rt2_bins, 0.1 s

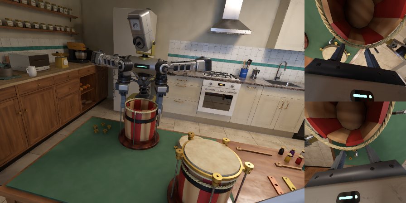R 498 21 231, -2 -3 -100, 95 31 -3, 61. L 432 208 231, -4 1 -100, -94 -35 3, 60. Base. Camera 1272 341 572, -91 -19 -36, -23 97 8

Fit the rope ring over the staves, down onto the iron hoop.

0 128 128 126 128 126 128 115 128 128 126 128 127 129 117 128 128 128
